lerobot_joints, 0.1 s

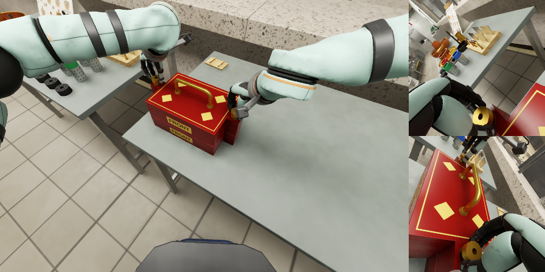R joints 130 60 -111 122 -127 54 -115, 505 -70 140, -1 -1 -100, 91 41 -1, 26, tips 12 22 105, 20 60 105, 5 61 106. L joints 107 47 -84 81 107 -119 150, 644 179 142, -1 0 -100, -59 -81 0, 25, tips 14 -20 105, 20 -56 106, 5 -58 106. Torso joints 155. Base. Camera 203 2 473, 56 3 -83, 4 -100 -1
{"right_j1.pos": 130.4, "right_j2.pos": 59.7, "right_j3.pos": -111.2, "right_j4.pos": 122.5, "right_j5.pos": -126.9, "right_j6.pos": 54.0, "right_j7.pos": -115.4, "right_grip.pos": 32, "right_thumb_x.pos": 11.8, "right_thumb_y.pos": 22.1, "right_thumb_z.pos": 104.9, "right_index_x.pos": 19.8, "right_index_y.pos": 60.0, "right_index_z.pos": 105.4, "right_middle_x.pos": 5.4, "right_middle_y.pos": 61.4, "right_middle_z.pos": 105.5, "left_j1.pos": 106.7, "left_j2.pos": 47.3, "left_j3.pos": -84.2, "left_j4.pos": 81.4, "left_j5.pos": 106.7, "left_j6.pos": -119.1, "left_j7.pos": 149.7, "left_grip.pos": 31, "left_thumb_x.pos": 13.5, "left_thumb_y.pos": -20.0, "left_thumb_z.pos": 104.6, "left_index_x.pos": 20.5, "left_index_y.pos": -56.5, "left_index_z.pos": 105.6, "left_middle_x.pos": 5.1, "left_middle_y.pos": -58.2, "left_middle_z.pos": 105.8, "t1.pos": 154.7, "forward.pos": 0.0, "left.pos": 0.0, "turn_left.pos": 0.0}

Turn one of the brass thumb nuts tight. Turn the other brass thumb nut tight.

{"right_j1.pos": 134.0, "right_j2.pos": 50.4, "right_j3.pos": -111.5, "right_j4.pos": 120.6, "right_j5.pos": -130.7, "right_j6.pos": 75.5, "right_j7.pos": -92.2, "right_grip.pos": 12, "right_thumb_x.pos": 12.8, "right_thumb_y.pos": 27.1, "right_thumb_z.pos": 102.9, "right_index_x.pos": 19.8, "right_index_y.pos": 56.0, "right_index_z.pos": 104.4, "right_middle_x.pos": 5.4, "right_middle_y.pos": 57.4, "right_middle_z.pos": 104.5, "left_j1.pos": 98.5, "left_j2.pos": 55.6, "left_j3.pos": -73.9, "left_j4.pos": 91.9, "left_j5.pos": 90.8, "left_j6.pos": -102.2, "left_j7.pos": 116.7, "left_grip.pos": 11, "left_thumb_x.pos": 13.5, "left_thumb_y.pos": -27.0, "left_thumb_z.pos": 102.6, "left_index_x.pos": 19.5, "left_index_y.pos": -54.5, "left_index_z.pos": 104.6, "left_middle_x.pos": 5.1, "left_middle_y.pos": -53.2, "left_middle_z.pos": 103.8, "t1.pos": 154.0, "forward.pos": 0.0, "left.pos": 0.0, "turn_left.pos": 0.0}
